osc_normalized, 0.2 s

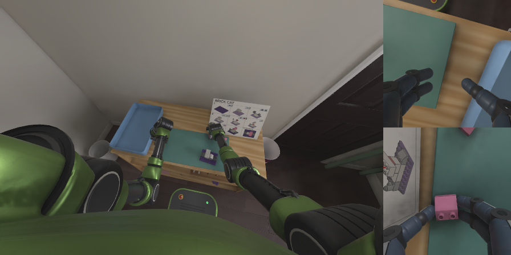R 625 -44 27, 0 0 -100, -97 -23 0, 29, tips 0 -25 146, 12 22 147, -12 22 147. L 450 309 145, 1 0 -100, -14 99 0, 42, tips 0 30 145, 12 -29 146, -12 -28 146. Base. Camera 101 14 984, 51 10 -85, 19 -98 0

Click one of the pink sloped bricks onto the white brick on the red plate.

[0.000, 0.000, 0.000, 0.000, 0.000, 0.000, 0.82, 0.000, 0.103, -0.044, 0.000, -0.080, -0.026, 0.000, -0.065, -0.030, 0.000, 0.000, 0.000, 0.000, 0.000, 0.000, 0.34, 0.000, 0.000, 0.000, 0.000, 0.000, 0.000, 0.000, 0.000, 0.000, 0.000, 0.000, 0.000]
